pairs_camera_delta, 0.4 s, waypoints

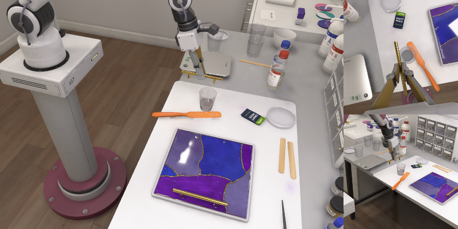R 107 -147 993, 29 75 60, -29 67 -69, 8. Camera 721, 2 -71 -70

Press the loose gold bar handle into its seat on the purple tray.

position x=+24 y=+131 z=-119 rotation rx=-0.3 ry=-0.1 rz=-0.7 grip=-8
